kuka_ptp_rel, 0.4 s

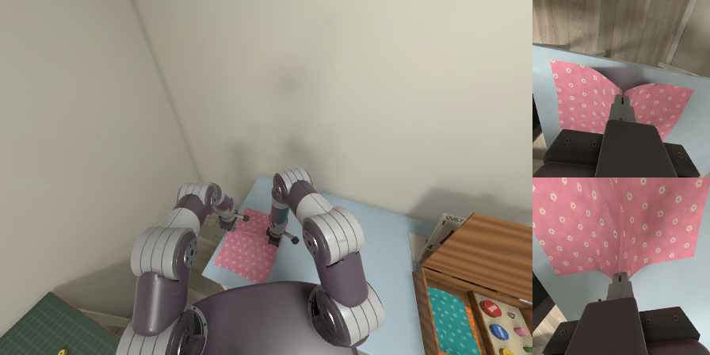R joints -14 43 43 89 -1 5 -45, 378 -109 90, -1 0 -100, 88 -48 0, 2. L joints -11 52 40 63 0 24 72, 485 104 91, 2 0 -100, 87 -48 2, 2. Torso joints 864. Base. Camera 22 -11 940, 68 -9 -72, -14 -99 0

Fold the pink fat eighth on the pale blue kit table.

R: PTP_REL {A1 -3.26, A2 -12.78, A3 0.30, A4 10.92, A5 0.50, A6 1.55, A7 2.77}
R: GRIP(0.0)
L: PTP_REL {A1 0.92, A2 -14.53, A3 3.36, A4 11.69, A5 0.01, A6 -0.54, A7 -0.93}
L: GRIP(0.3)
